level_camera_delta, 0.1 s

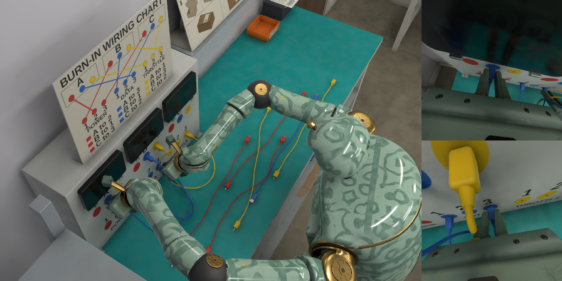R -159 1284 896, -56 74 37, 54 -1 84, 14. L -287 1169 693, -56 75 34, 52 0 85, 14. Base. Camera 1369, 0 78 62, 100 0 0

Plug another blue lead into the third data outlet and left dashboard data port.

R500502499500500502511 L501502499501500501511 B501500499
